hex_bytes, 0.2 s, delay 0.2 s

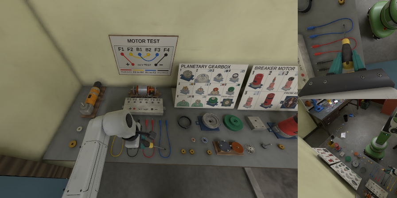R -34 536 153, 27 96 -1, -4 0 -100, 31. Base. Head -6 52. Camera 651, 0 79 62, 100 0 0

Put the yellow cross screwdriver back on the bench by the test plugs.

74280591E803724805B93800800800800800
